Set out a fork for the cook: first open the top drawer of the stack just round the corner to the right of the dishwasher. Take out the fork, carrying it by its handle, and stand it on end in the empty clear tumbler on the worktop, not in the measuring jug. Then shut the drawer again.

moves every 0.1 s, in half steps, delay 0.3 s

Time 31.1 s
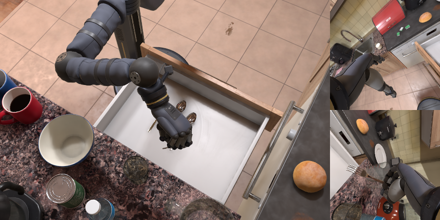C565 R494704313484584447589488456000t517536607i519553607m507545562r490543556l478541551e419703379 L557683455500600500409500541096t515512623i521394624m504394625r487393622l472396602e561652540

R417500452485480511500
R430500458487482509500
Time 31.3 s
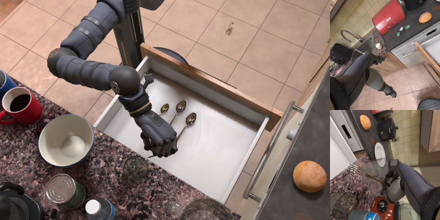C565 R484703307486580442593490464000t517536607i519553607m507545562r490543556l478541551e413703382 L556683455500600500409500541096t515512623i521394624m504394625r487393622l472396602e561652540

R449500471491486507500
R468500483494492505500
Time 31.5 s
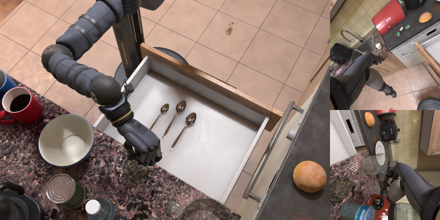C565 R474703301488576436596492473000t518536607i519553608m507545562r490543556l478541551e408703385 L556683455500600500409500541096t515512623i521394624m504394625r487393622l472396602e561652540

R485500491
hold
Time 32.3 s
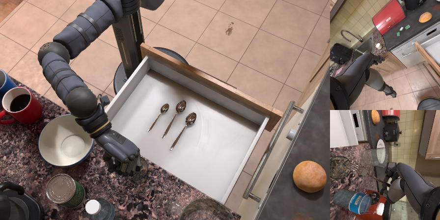C565 R465703295490571431598495481000t518536607i519553608m507545562r490543556l478541551e404703388 L557683455500600500409500541096t515512623i521394624m504394625r487393622l472396602e561652540

R495560509
R497556508
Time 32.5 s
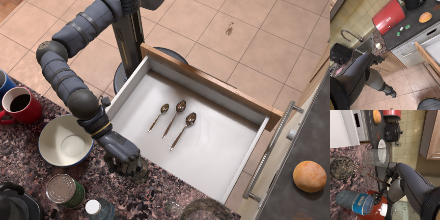C565 R464708296490571431598495481000t518536607i519553608m507545562r490543556l478541551e403703389 L557683455500600500409500541096t515512623i521394624m504394625r487393622l472396602e561652540

R499546508500498500500
R499538506
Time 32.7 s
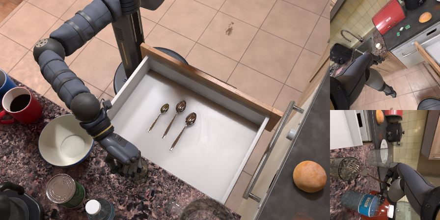C565 R464714296490571431598495481000t518536607i519553608m507545562r490543556l478541551e400703391 L557683455500600500409500541096t515512623i521394624m504394625r487393622l472396602e561652540

R497532506
R497528506
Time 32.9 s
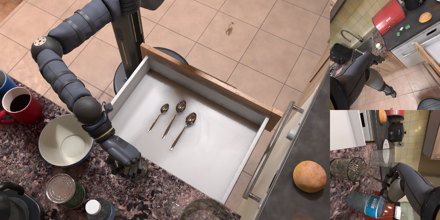C565 R464720297490571431598495481000t518536607i519553608m507545562r490543556l478541551e398704393 L556683455500600500409500541096t515512623i521394624m504394625r487393622l472396602e561652540

R498520504
R500514502
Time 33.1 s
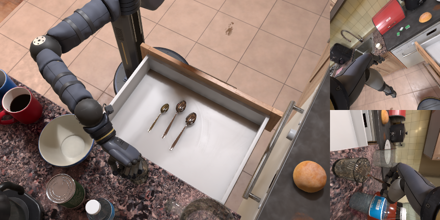C565 R463724298491571430598495482000t518536607i519553608m507545562r490543556l478541551e397704395 L557683455500600500409500541096t515512623i521394624m504394625r487393622l472396602e561652540

R500508502
R500506502
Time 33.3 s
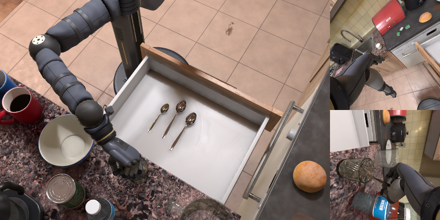C565 R463727298491571430598495482000t518536607i519553608m507545562r490543556l478541551e396704396 L557683455500600500409500541096t515512623i521394624m504394625r487393622l472396602e561652540

hold
hold
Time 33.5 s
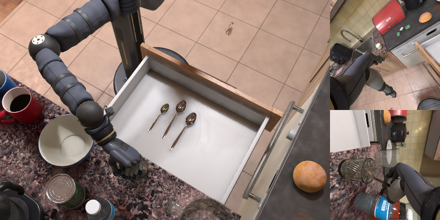C565 R463729298491571431598495482000t518536607i519553608m507545562r490543556l478541551e395704396 L556683455500600500409500541096t515512623i521394624m504394625r487393622l472396602e561652540

hold
Rt501504497i501498499
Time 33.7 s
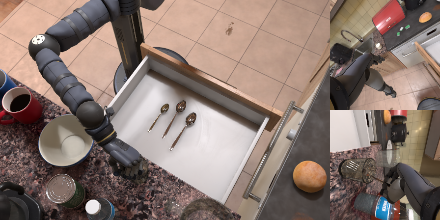C565 R463729299491571431598495482000t518536607i519553608m507545562r490543556l478541551e395704396 L557683455500600500409500541096t515512623i521394624m504394625r487393622l472396602e561652540

Rt501500500i500499500
Rt500498500i500502500
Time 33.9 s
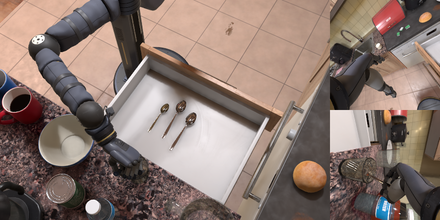C565 R463729299491571431598495482000t518536607i519553608m507545562r490543556l478541551e395704396 L557683455500600500409500541096t515512623i521394624m504394625r487393622l472396602e561652540

Rt500497500i499503500
Rt499496500i499505500
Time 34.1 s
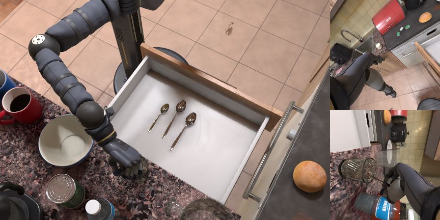C565 R463729299491571431598495482000t518536607i519553608m507545562r490543556l478541551e395704396 L557683455500600500409500541096t515512623i521394624m504394625r487393622l472396602e561652540

Rt500493500i499509500m500499503r500499502l500499501
Rt500496500i499508500m500498507r500497503l500498505
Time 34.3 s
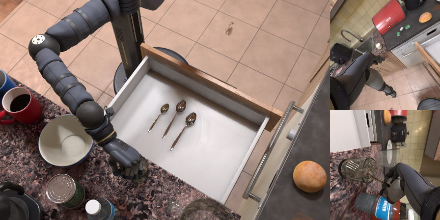C565 R463729299491571431598495482000t518535607i519554608m507545562r490543556l478541551e395704396 L557683455500600500409500541096t515512623i521394624m504394625r487393622l472396602e561652540

Rm500498507r500498506
Rm500499507r500499504
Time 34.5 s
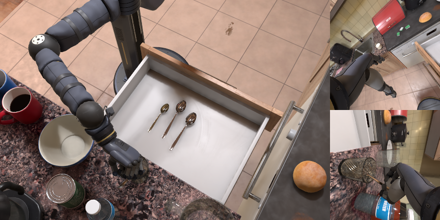C565 R463729299491571431598495482004t518532607i518557608m507545562r490543556l478541551e395704396 L557683455500600500409500541096t515512623i521394624m504394625r487393622l472396602e561652540

Ri500501500m500500505r500500503
Rm500500504r500500502l501500502
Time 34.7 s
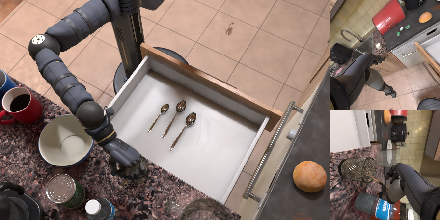C565 R463729299491571431598495482010t518529607i518563608m507544567r490541558l478540553e395704396 L557683455500600500409500541096t515512623i521394624m504394625r487393622l472396602e561652540

Rt499500499r500500502
Rr500500502
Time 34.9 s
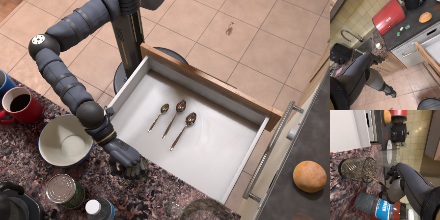C565 R463729299491571431598495482010t518529607i518564608m507543571r490540561l478539555e395704396 L557683455500600500409500541096t515512623i521394624m504394625r487393622l472396602e561652540

R500500500r500500502l500500502
R501492508r500500502
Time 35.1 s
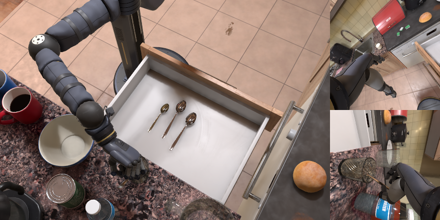C565 R463729299491571431598495482010t518529607i518565608m507543573r490540562l478539556e395704396 L557683455500600500409500541096t515512623i521394624m504394625r487393622l472396602e561652540

R502478522r500500502l500500502e493506507
R505466536e489504511
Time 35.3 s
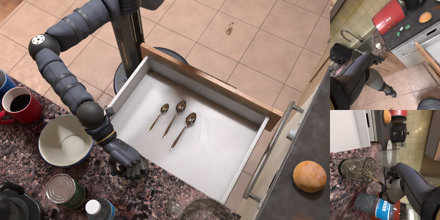C565 R463729299491571431598495482010t517529606i518565608m507543574r490540563l479539557e395704396 L557683455500600500409500541096t515512623i521394624m504394625r487393622l472396602e561652540

R511456547500500502500r500500501
R520460562501496508500
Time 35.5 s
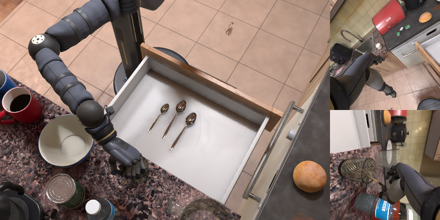C565 R463728300491572431598495482010t517529606i518565608m507543574r490540565l478539559e395704396 L557683455500600500409500541096t515512623i521394624m504394625r487393622l472396602e561652540

R533474575503492514500
R548488582506488520500
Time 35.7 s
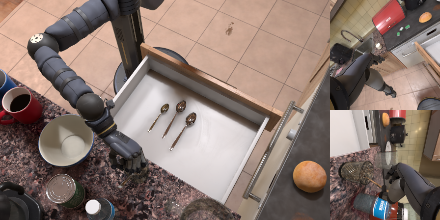C565 R464724304491571431598495482010t517529606i518565608m507543574r490540566l478539559e394705398 L556683455500600500409500541096t515512623i521394624m504394625r487393622l472396602e561651540

R554500585506486524500
R559506587506486526500
